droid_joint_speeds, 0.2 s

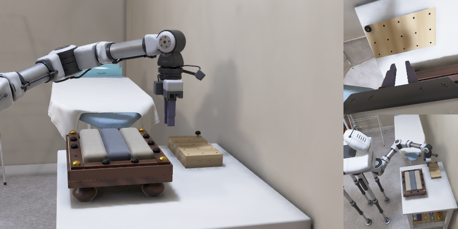R joints -52 103 78 93 76 100 136, 761 36 104, 0 -1 -100, 0 -100 1, 25. Torso joints 487. Base. Camera 464 -1185 384, 24 95 -20, 97 -24 2

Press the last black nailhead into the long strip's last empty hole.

[0.27, -0.09, 0.21, -0.85, 0.24, -0.03, 0.64, 0.77, 0.000, 0.000, 0.000, 0.00]
